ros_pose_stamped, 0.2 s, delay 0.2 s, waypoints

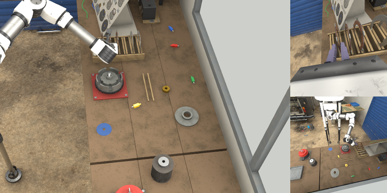R 669 401 897, -12 82 -56, 99 14 0, 14. Base. Camera 758 -1023 2274, 6 63 -78, 100 -2 6
pose: {position: {x: 0.6693, y: 0.4010, z: 0.8970}, orientation: {x: -0.578, y: -0.668, z: -0.306, w: 0.356}}
gripper: {position: 0.0144}
base: {forward: 0.0000, left: 0.0000, turn_left: 0.000}

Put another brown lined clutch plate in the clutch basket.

pose: {position: {x: 0.6695, y: 0.4012, z: 0.8960}, orientation: {x: -0.581, y: -0.666, z: -0.303, w: 0.356}}
gripper: {position: 0.0004}
base: {forward: 0.0000, left: -0.0002, turn_left: 0.000}
